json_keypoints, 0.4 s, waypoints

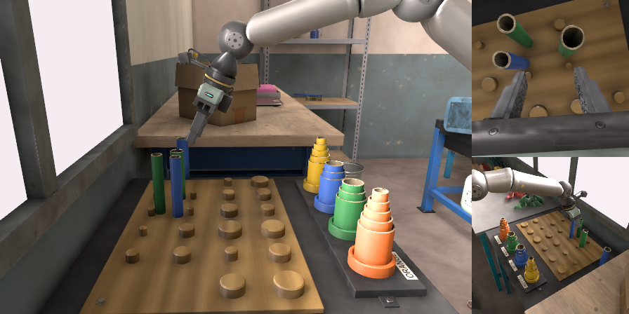R 784 -79 176, 42 -6 -91, -15 -99 0, 51. Base. Camera 723 696 363, -4 -95 -30, -100 4 0
{"arm": {"points": [733.9, -71.5, 284.5, 789.4, -44.1, 175.6, 778.5, -114.5, 175.7]}, "base": [0.0, 0.0, 0.000]}

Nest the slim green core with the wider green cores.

{"arm": {"points": [776.1, -108.5, 272.5, 835.7, -82.8, 165.5, 823.6, -153.0, 165.6]}, "base": [0.0, 0.1, 0.000]}
